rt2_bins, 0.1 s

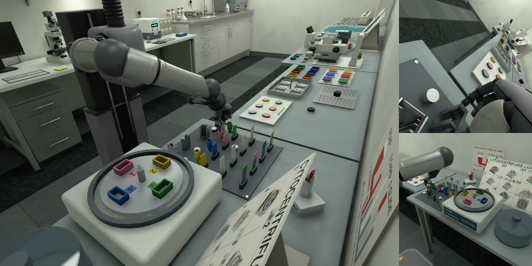R 450 89 52, 1 1 -100, -7 100 1, 25, tips 13 13 104, 13 65 105, 5 37 63, -8 34 56. Base. Camera 854 -571 489, -52 67 -52, 81 59 -5

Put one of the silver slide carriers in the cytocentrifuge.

0 128 128 128 128 128 128 190 128 128 128 128 127 128 128 128 128 128 128 128 128 128 128
